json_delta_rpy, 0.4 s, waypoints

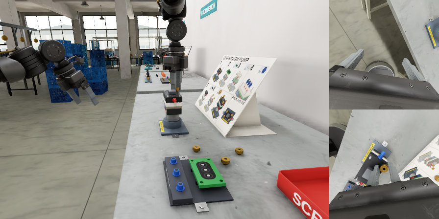R 646 -120 154, 0 0 -100, 100 -2 0, 26. L 426 158 111, 40 -11 -91, -3 -99 11, 110. Base. Camera -7 -512 298, 79 54 -29, 56 -83 -2

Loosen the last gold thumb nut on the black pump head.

{"right": {"position": {"x": -0.3, "y": 0.3, "z": 0.3}, "rotation": {"roll": 0.0, "pitch": 0.2, "yaw": -57.7}}, "left": {"position": {"x": -0.3, "y": 0.7, "z": 0.5}}, "base": {"forward": -0.3, "left": 0.0, "turn_left": 0.0}}
